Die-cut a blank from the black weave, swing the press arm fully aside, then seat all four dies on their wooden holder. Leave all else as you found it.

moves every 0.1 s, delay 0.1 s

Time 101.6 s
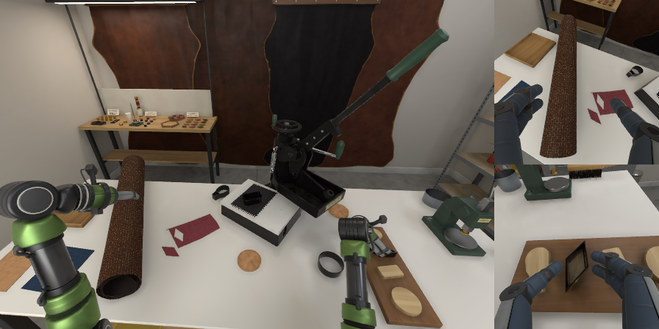C531 R619658376574567498498499400048t500467645i512532646m488533646e560656283 L400604372479569569595500530100t500559645i512442646m488442646e412642294

R497467499
R499479499
hold
R500495499
hold
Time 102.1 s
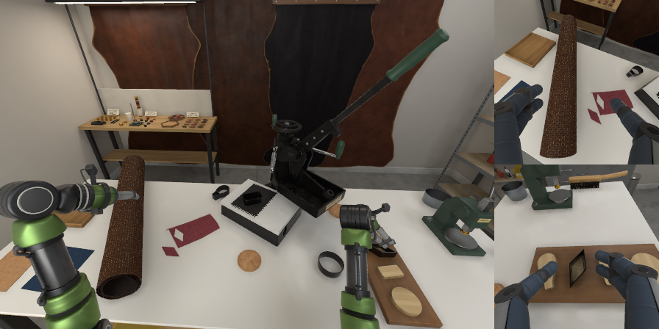C531 R618648376574567498498499400055t500464645i512535646m488536646e561654286 L400604372479569569595500530100t500559645i512442646m488442646e412642294

hold
hold
B500499499
B501497493
B502493482
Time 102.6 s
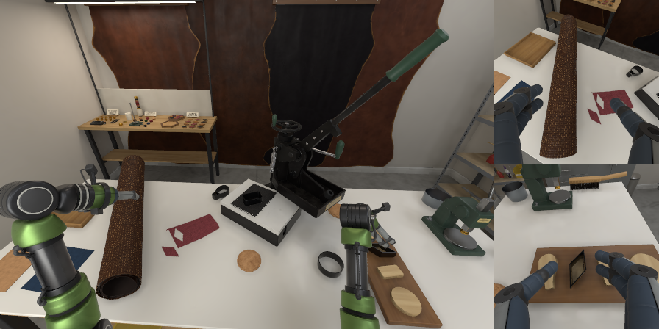C531 R618647376574567498498499400055t500464645i512535646m488536646e561654287 L400604372479569569595500530100t500559645i512442646m488442646e413642294

B504488469
Ri500501501 B506483456
B507478444
B508474435
B509471428
